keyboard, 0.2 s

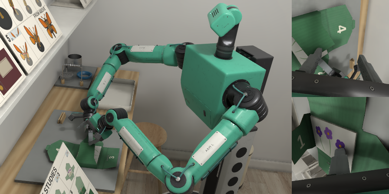R -164 1003 1307, 14 70 -70, -16 71 68, 0. L -178 890 1233, -64 71 30, -65 -70 29, 77. Base. Camera 1840, 5 48 88, 99 -10 0

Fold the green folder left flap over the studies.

L> w6
